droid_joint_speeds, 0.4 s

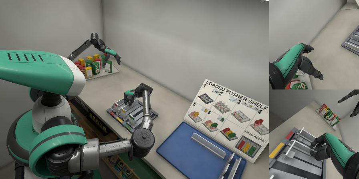R joints 93 16 -79 79 110 -67 -47, 490 109 63, -3 7 -100, -23 97 8, 4, tips 14 35 124, 26 53 125, 2 55 124, -10 43 56, -22 42 51. L joints 57 74 -9 113 75 -97 24, 481 377 228, 0 0 -100, -100 0 0, 96, tips 15 12 123, 21 -106 124, 4 -106 125, -13 -107 122, -28 -104 102. Torso joints 188. Base. Camera 120 -581 772, 41 69 -60, 88 -47 6

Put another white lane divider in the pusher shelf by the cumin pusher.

[0.20, -0.02, 0.04, -0.03, 0.13, -0.11, 0.07, 0.80, 0.002, -0.008, 0.001, -0.004, 0.018, 0.001, 0.008, 0.013, 0.002, 0.001, -0.008, 0.015, 0.001, -0.007, 0.015, 0.01, 0.00, 0.00, 0.00, 0.00, -0.01, 0.00, 0.00, 0.000, 0.000, 0.000, 0.000, 0.000, 0.000, 0.000, 0.000, 0.000, 0.000, 0.000, 0.000, 0.000, 0.000, 0.000, -0.001, 0.000, 0.000, 0.000]
